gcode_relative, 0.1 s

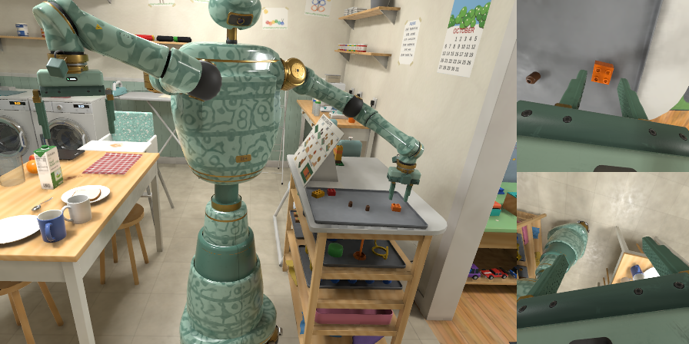R 336 -485 422, 0 0 -100, 0 -100 0, 110. L 361 594 59, -1 0 -100, 63 78 -1, 46. Base. Camera 1094 -479 610, -81 46 -37, 48 88 5

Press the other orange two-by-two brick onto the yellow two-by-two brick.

T2 G91 G1 X0.2 Y-0.5 Z-9.6
